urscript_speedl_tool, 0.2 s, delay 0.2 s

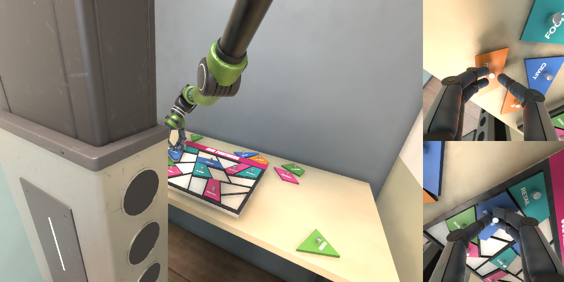R -129 409 845, 2 100 -3, 77 1 64, 1, tips 0 -10 145, 12 8 146, -12 10 147. L -379 432 837, 0 100 0, 97 0 23, 14, tips 0 16 145, 12 -16 146, -12 -15 147. Base. Camera 1267, 3 40 92, 100 -8 0

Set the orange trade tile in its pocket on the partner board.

speedl(in_tool([0.005, 0.003, 0.015, 0.00, 0.00, 0.00]), a=5) # right
rq_move(255) # right
set_thumb([0.000, 0.000, 0.000]) # right
set_index([0.000, 0.000, 0.000]) # right
set_middle([0.000, 0.000, 0.000]) # right
speedl(in_tool([0.000, 0.001, 0.002, 0.00, 0.00, 0.00]), a=5) # left
rq_move(252) # left
set_thumb([0.000, -0.013, 0.000]) # left
set_index([0.000, 0.008, 0.000]) # left
set_middle([0.000, 0.013, 0.000]) # left
set_base([0.000, 0.000, 0.00])
